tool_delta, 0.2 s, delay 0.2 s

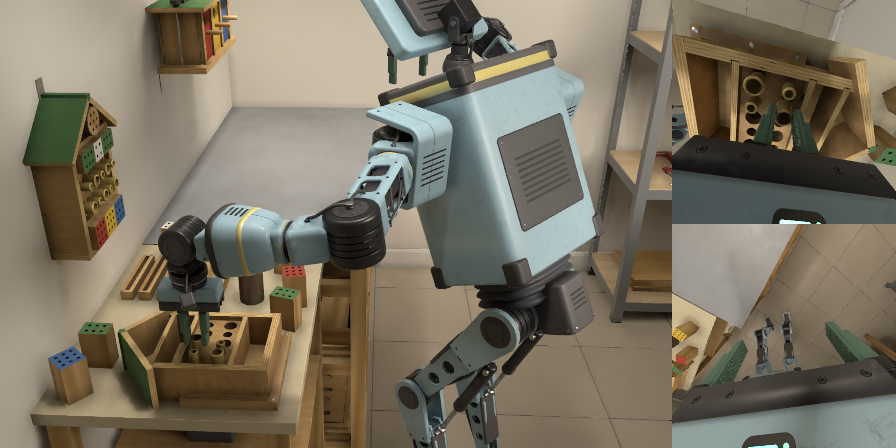R 189 491 1871, 0 100 0, 73 0 68, 110. L -274 781 1082, 0 100 -1, -100 0 6, 23. Base. Camera 1665, -1 45 89, 100 1 0

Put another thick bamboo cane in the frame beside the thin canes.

R500499500 L500499514500500500478
